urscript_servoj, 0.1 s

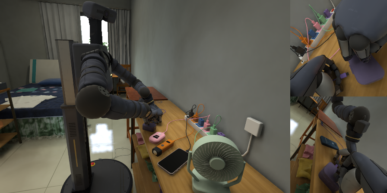R joints 18 76 -59 129 76 -14 -33, 349 -164 44, 22 27 -94, 36 87 33, 0, tips 21 44 80, 18 44 123, 7 44 74, -10 40 66, -21 35 61. L joints 51 12 -87 105 25 -79 62, 402 -92 2, -9 5 -99, -86 50 10, 0, tips 17 -38 106, 20 -51 108, 7 -45 63, -10 -43 56, -22 -42 51. Torso joints 680. Base. Camera 182 -942 442, 17 95 -28, 99 -17 3
servoj([0.3173, 1.3250, -1.0375, 2.2506, 1.3200, -0.2473, -0.5800]) # right
rq_move(255) # right
set_thumb([0.021, 0.044, 0.080]) # right
set_index([0.018, 0.044, 0.123]) # right
set_middle([0.007, 0.044, 0.074]) # right
set_ring([-0.010, 0.040, 0.066]) # right
set_little([-0.021, 0.035, 0.061]) # right
servoj([0.8891, 0.2085, -1.5161, 1.8275, 0.4286, -1.3712, 1.0853]) # left
rq_move(255) # left
set_thumb([0.017, -0.038, 0.106]) # left
set_index([0.020, -0.051, 0.108]) # left
set_middle([0.007, -0.045, 0.063]) # left
set_ring([-0.010, -0.043, 0.056]) # left
set_little([-0.022, -0.042, 0.051]) # left
set_torso([0.680])
set_base([0.000, 0.000, 0.0000])

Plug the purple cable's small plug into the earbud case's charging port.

servoj([0.3115, 1.2973, -1.0541, 2.2130, 1.3163, -0.2581, -0.5979]) # right
set_index([0.018, 0.048, 0.124]) # right
servoj([0.8893, 0.1976, -1.5162, 1.8197, 0.4287, -1.3771, 1.0860]) # left
rq_move(254) # left
set_thumb([0.018, -0.049, 0.100]) # left
set_index([0.021, -0.041, 0.101]) # left
set_middle([0.007, -0.044, 0.064]) # left
set_ring([-0.010, -0.042, 0.056]) # left
set_little([-0.021, -0.041, 0.052]) # left
set_torso([0.679])
set_base([0.000, 0.000, -0.0002])
